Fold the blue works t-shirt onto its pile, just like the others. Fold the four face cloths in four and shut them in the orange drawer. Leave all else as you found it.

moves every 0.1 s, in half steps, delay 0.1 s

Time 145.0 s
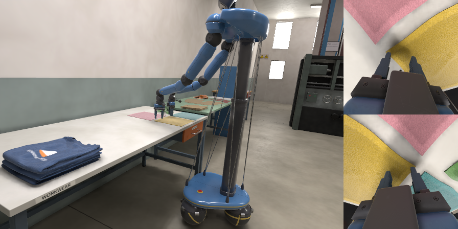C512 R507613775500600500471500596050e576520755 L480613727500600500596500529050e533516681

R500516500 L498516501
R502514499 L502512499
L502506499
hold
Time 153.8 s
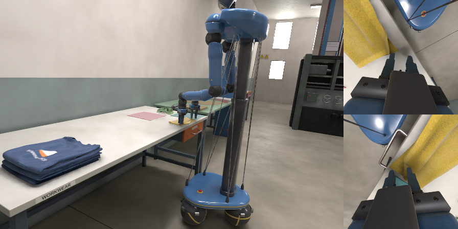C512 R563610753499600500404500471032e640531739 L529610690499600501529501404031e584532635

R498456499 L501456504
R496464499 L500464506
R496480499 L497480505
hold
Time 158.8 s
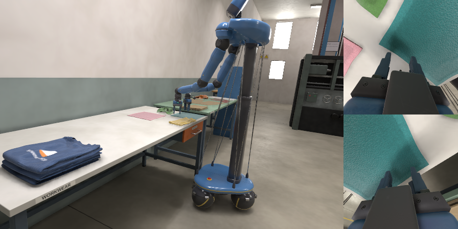C512 R550609837500600500450500587050e622527810 L522610789500600500600500505049e573522735

R474492526502528499500 L480490524500472500500
R484492519502520499500 L486492516500478500500
R491494511500512500500 L491492511502486499500
hold
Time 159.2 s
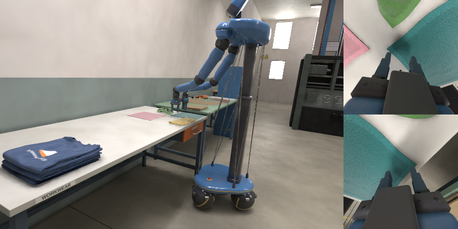C512 R545607843501600500469500595050e615523814 L518608795500600500596500526049e567517741

hold
hold
hold
hold
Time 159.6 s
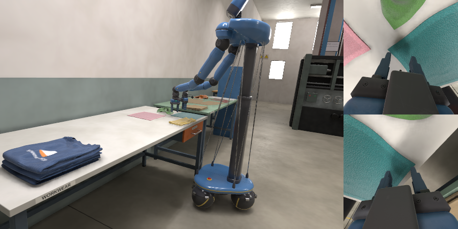C512 R544607844501600500471500596050e614523814 L517607796500600501596499529049e567516741

hold
L500500500
L501500502
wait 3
R500504500 L500504500
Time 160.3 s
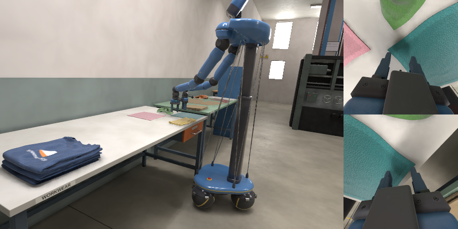C512 R544607844501600500471500596050e614523814 L517607796500600501596499529049e566516742

R500516500e500516500 L500516500e500516500
R500528500e502532499 L500528500e502534499
R500532500e502536499 L500530500e501538498
R500520500e502524499 L498520501e500524500
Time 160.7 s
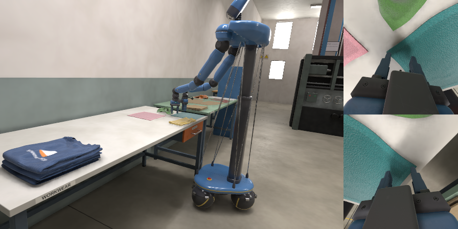C512 R544612843501600500471500596050e614526814 L517612796500600501596499529049e566520742

hold
hold
hold
hold
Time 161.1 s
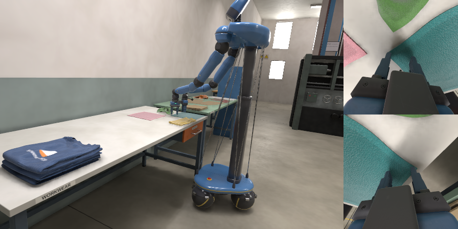C512 R544613844501600500471500596050e614529814 L517614796500600501596499529049e566523742

hold
R496502509500502500494 L498502499498500501494
R496504516 L494504500
R497508511 L496508501
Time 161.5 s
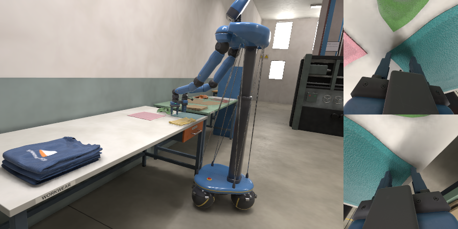C512 R544614845501600500472500596050e613529815 L517614796500600500596500529049e566522742

R499514504501500502500 L498512501
R502516499 L501516498
R501514498 L499514498
L500508500
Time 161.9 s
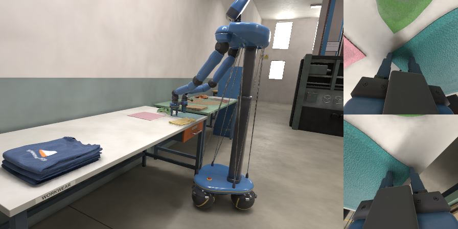C512 R544617846500600500472500596044e612528816 L516617796500600500596500529043e564520744

R500504500
hold
hold
R500504500500500500490 L502504499500500500492
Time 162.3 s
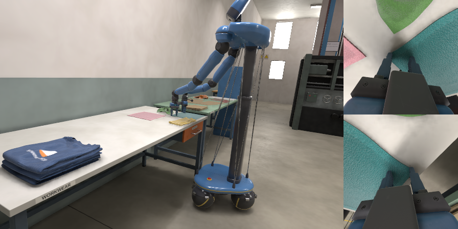C512 R544617846500600500472500596044e611527816 L516617796500600500596500529043e563519745

R500504500500500500490
R500504500500500500490
hold
hold
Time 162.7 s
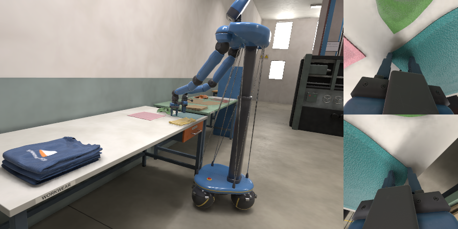C512 R544617846499600500472500596034e611527816 L516617796500600500596500529040e563519745

hold
R502504499499500498494 L501504498498500501492
R501504498 L504504499
R503506495500500500492 L506504498500500500493
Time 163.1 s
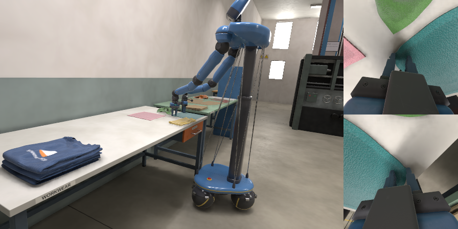C512 R544617845500600500472500596029e611527816 L516617796500600500596500529028e564519745

R504504493 L508504500
R506504492500500500493 L510504499498500501492
R506506490 L511504501
R506506490501500498494 L508504500500500500495
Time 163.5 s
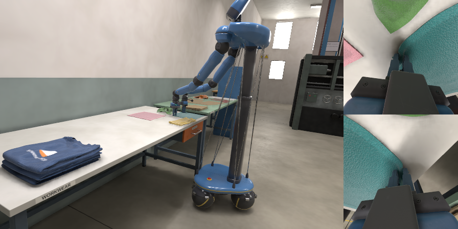C512 R544617844499600500472500596014e612528815 L518617797499600500596501529013e565521744

R506504490 L508504500
R504504491500500500495 L508506500499500498495
R504506491 L511504501
R504506493 L511504501
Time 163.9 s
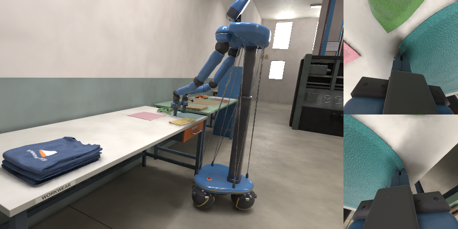C512 R545617842499600501472499596004e613529814 L519617797500600500596500529004e566521744

R506504492 L510506499
L508504500
R503506495
hold
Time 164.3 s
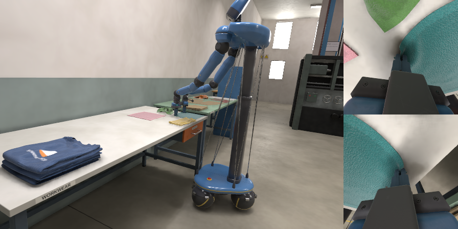C512 R545617841499600501472499596004e615529813 L521617797500600500596500529004e567522743

hold
hold
R503500497500496500500 L503500497500504500500
R503494497500492500500 L503494497501508502500
R505482496501486502500 L505482496501516504500
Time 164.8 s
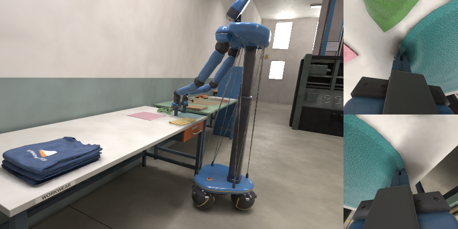C512 R545617841499600501471499596004e615530813 L521617797500600500596500528004e568523743

R507470496503478503500 L507470496501522504500
R512462492504472505500 L513460494502528506500
R516456489504466507500 L518456491502532508500
R522456488506464507500 L521458486502534508500
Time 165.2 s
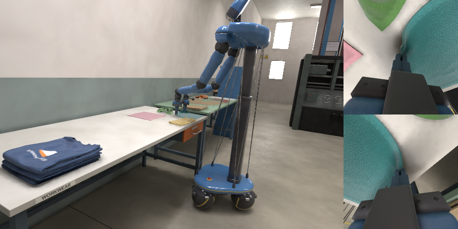C512 R547611840497600502457497590004e621533810 L522611797497600502599503512004e573528737

R525460485505464505500 L525460485500536508500
R527464484507466504500 L529464484500536508500
R529468484507466504500 L531470483500534508500
R533474483507466504500 L534474480500534508500
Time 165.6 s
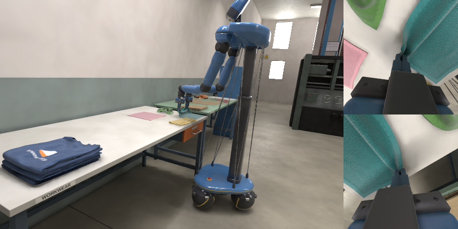C512 R552602837491599505435490576004e631536806 L528602793491599504599510486004e582533728

R536476480507466504500 L536476480498534509500
R538480479507466504500 L538480479498534509500
R538486479507468504500 L538486479498532509500
R539492477509468504500 L540492479499532511500
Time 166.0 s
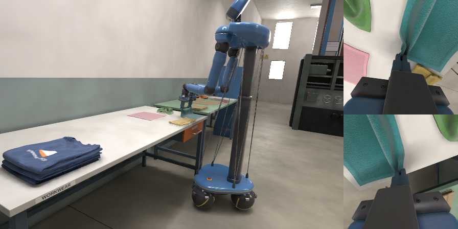C512 R559596833486599508419484556004e643539801 L535597789486599507591516462004e590537720

R539496477509468504500 L540496479499532511500
R540502479509468504500 L542500478498532509500
R540506479509470504500 L539506477496532509500
R540510479509470504500 L539512477497530511500
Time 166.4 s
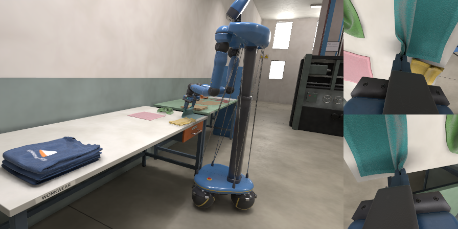C512 R568596828481598510408479534004e655539797 L544595784481598510578522441004e597539710

R540516479511470503500 L540516479497530511500
R538522479511470503500 L538520479496530509500
R534524480511470503500 L534524480496530509500
R533530483511470503500 L532530481495530512500
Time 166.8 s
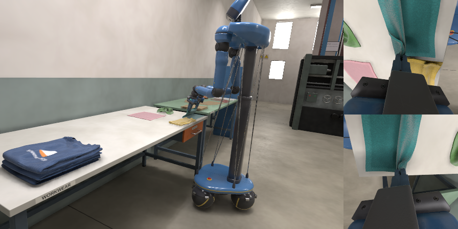C512 R576599823476596513404475510004e667538794 L553599780476596513561526425004e603539701

R529534484513470503500 L530534481495530512500
R527538486513472503500 L526538482495528512500
R524540489513474503500 L523542485495526512500
R518538491511476501500 L518540489494524510500
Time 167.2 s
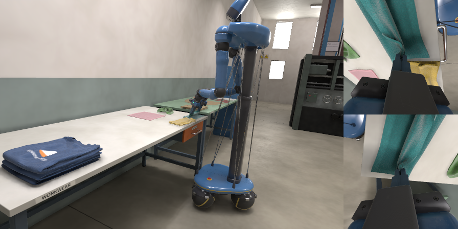C512 R583606819471594516405473487004e677536793 L559606776470594516540527413004e606539693

R511532495509480502500 L512532491496520507500
R508524498506486500500 L506524492495514505500
R504516499504492499500 L503516495497508503500
hold
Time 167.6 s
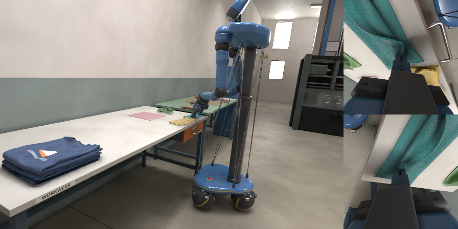C512 R585613817467593517408473471004e680535793 L563613774467593518525527407004e606538690

R501502502502500499500 L499504498
hold
hold
hold
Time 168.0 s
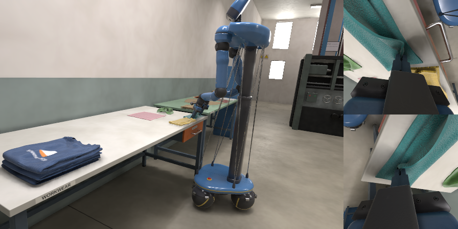C512 R586613817467593518409473469004e680535793 L563614774467593518524527407005e606538690

hold
hold
hold
R501502502502500499514 L499502498498500501513
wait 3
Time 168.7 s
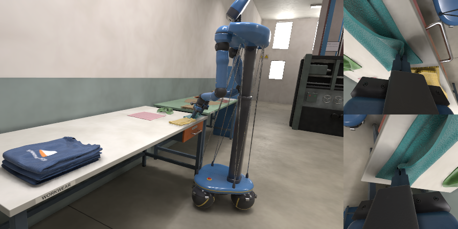C512 R586614817467592518409473469009e680535793 L563614774467593518524526407006e606538690

R501502502 L498500501
hold
R500500500500500500515 L498500501500500500514
L500500500
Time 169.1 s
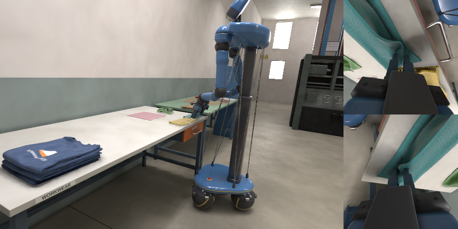C512 R586614817467593518409473469024e680535793 L563614774467593517524526406024e606538690

hold
hold
hold
R500500500497500497500 L500500500499500498500
R502500501496500493500 L501500498498500494500
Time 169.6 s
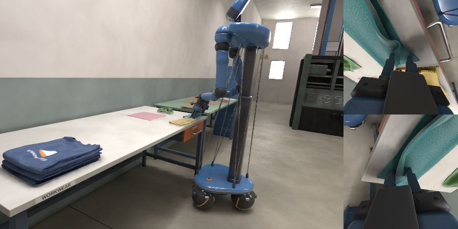C512 R586614817467593518409473469032e680535793 L563614774467593517524526406031e606538690

R507500502495500489500 L503498495495500489500
R509500504492500486500 L504498493492500486500
R510500506491500484500 L506500490491500484500
R511500503491500484500 L507500488491500484500
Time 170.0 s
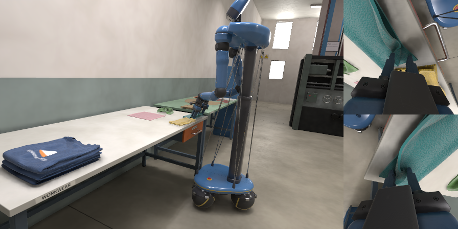C512 R587614818474596514407479470033e677536792 L563614772474596514526521406032e606538692

R516500504492500486500 L509500487492500486500
R516498504492500488500 L508500485492500488500
R518498505494500487500 L510500483492500488500
R520500505495500489500 L512500482493500489500
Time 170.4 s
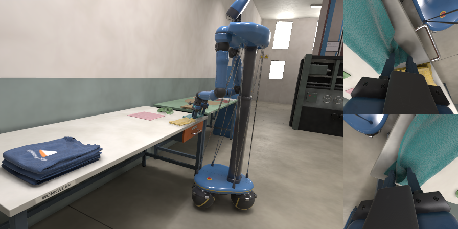C512 R590614819485599508405488471033e674537792 L565614770485598508527512405032e606539694

R522502506495500491500 L511500480495500491500
R522502506495500491500 L511502478495500491500
R521500507495500491500 L511502480495500491500
R519500507495500491500 L512500482495500491500
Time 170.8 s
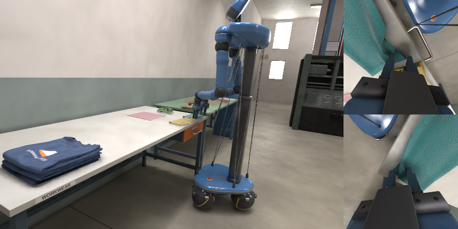C512 R595614820492600504404494471033e672537791 L567614765492600504528506404031e607539693

R518494505496500493500 L508494485496500493500
R516488504498502494500 L509488487496500495500
R512478505498500494500 L508478490496500495500
R509470504 L506470490
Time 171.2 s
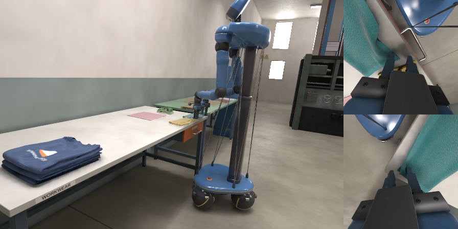C512 R599613821498600501404498472033e672537790 L569613762498600501528502404031e608538692

R506464500499500498500 L503464495
R502460499 L501460498
R498456499 L498456501
R498452499 L497452503
